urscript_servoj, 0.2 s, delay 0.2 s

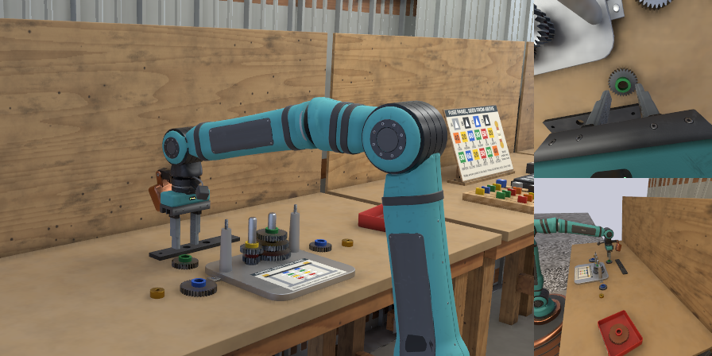R joints -3 6 98 0 77 5, 707 35 59, 0 0 -100, 3 100 0, 44. Camera -459 1051 525, 66 -73 -20, -74 -67 3
servoj([-0.0540, 0.0984, 1.7070, -0.0006, 1.3384, 0.0852])
rq_move(154)

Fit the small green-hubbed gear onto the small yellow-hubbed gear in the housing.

servoj([-0.0531, 0.1018, 1.7294, 0.0002, 1.3112, 0.0841])
